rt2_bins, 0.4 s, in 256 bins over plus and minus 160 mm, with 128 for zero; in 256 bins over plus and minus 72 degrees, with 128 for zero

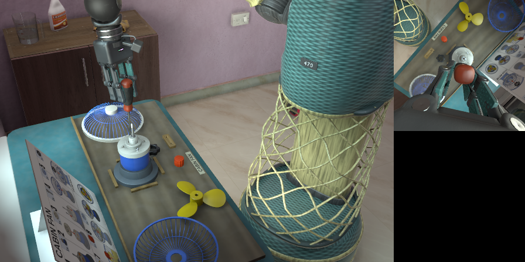R 768 -237 266, 1 20 -98, 100 5 2, 29. Camera 1384 551 864, -61 -53 -59, -66 75 2

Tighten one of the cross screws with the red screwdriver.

0 120 131 128 128 127 52 211
